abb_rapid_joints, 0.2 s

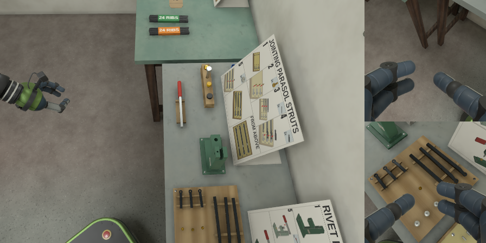R joints 13 -21 106 56 -78 38, 444 -172 187, 65 16 -74, 24 -97 0, 25, tips 0 -21 143, 12 21 145, -12 21 145. L joints 56 -8 108 44 -108 30, 393 459 237, 58 15 -80, 1 -99 -17, 21, tips 0 18 144, 12 -20 145, -12 -20 145. Torso joints 781. Base. Camera 414 -82 927, 30 30 -91, 77 -64 4
T_ROB_R: MoveAbsJ [13.5,-20.7,105.9,55.7,-78.0,37.9], vmax, fine, tool0;
T_ROB_R: g_MoveTo 24.9;
T_ROB_R: Set_thumb [0.0,-20.6,143.4];
T_ROB_R: Set_index [11.5,21.3,145.2];
T_ROB_R: Set_middle [-11.5,21.3,145.2];
T_ROB_L: MoveAbsJ [56.4,-7.9,108.0,44.3,-107.9,29.8], vmax, fine, tool0;
T_ROB_L: g_MoveTo 20.7;
T_ROB_L: Set_thumb [0.0,18.2,143.9];
T_ROB_L: Set_index [11.5,-19.6,145.2];
T_ROB_L: Set_middle [-11.5,-19.6,145.2];
Set_torso [780.6];
Set_base [0.0,0.0,0.0];

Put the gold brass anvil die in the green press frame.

T_ROB_R: MoveAbsJ [13.4,-20.6,105.9,55.7,-78.0,38.0], vmax, fine, tool0;
T_ROB_R: g_MoveTo 26.6;
T_ROB_R: Set_thumb [0.0,-24.6,145.4];
T_ROB_R: Set_index [11.5,24.3,146.2];
T_ROB_R: Set_middle [-11.5,24.3,146.2];
T_ROB_L: MoveAbsJ [53.2,-12.5,106.0,43.6,-106.7,17.1], vmax, fine, tool0;
T_ROB_L: g_MoveTo 19.2;
T_ROB_L: Set_thumb [0.0,14.2,142.9];
T_ROB_L: Set_index [11.5,-16.6,145.2];
T_ROB_L: Set_middle [-11.5,-16.6,145.2];
